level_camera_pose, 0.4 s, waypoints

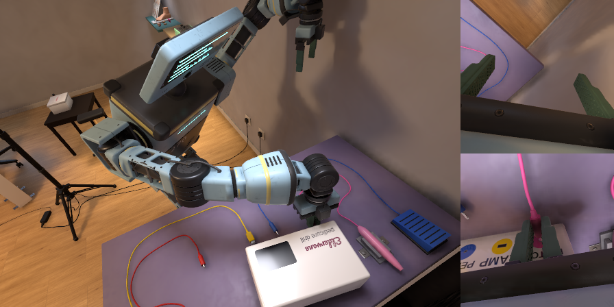R 166 637 328, 3 99 -11, 96 0 28, 13. L 223 343 786, 0 100 0, 55 0 83, 110. Base. Camera 681, -9 69 72, 99 13 0
R541659332503599489596500528013 L556586447500600500555500583110 B500500500

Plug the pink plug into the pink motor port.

R541659331503599488596500527000 L556586446
